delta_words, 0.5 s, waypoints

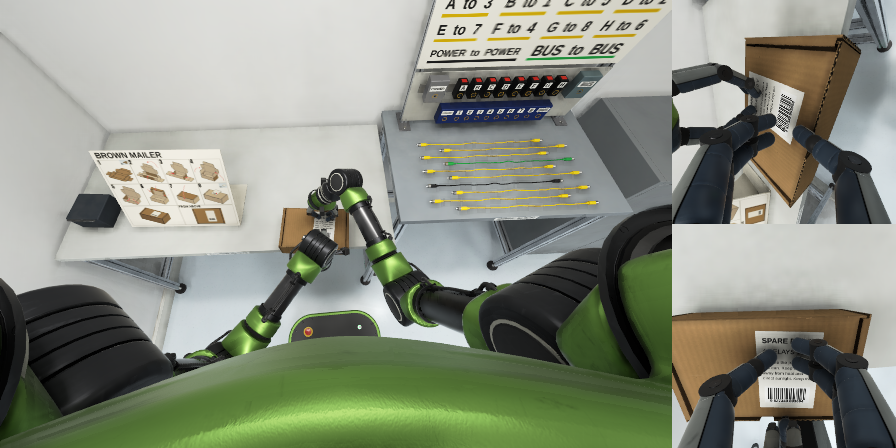R -46 808 410, -1 100 4, 100 1 4, 15, tips 0 -16 145, 12 17 147, -12 15 146. L -50 796 313, -4 72 69, 4 69 -72, 18, tips 0 18 145, 12 -17 147, -12 -17 146. Base. Camera 1678, 0 91 42, 100 0 0

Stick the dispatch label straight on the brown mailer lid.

R right 1 down 1 near 1 tipaway 0 open 1t500498501i500499500m500499501 L left 2 down 1 near 10 cw 1 open 1t500500500i500500500m500501500 B500500500
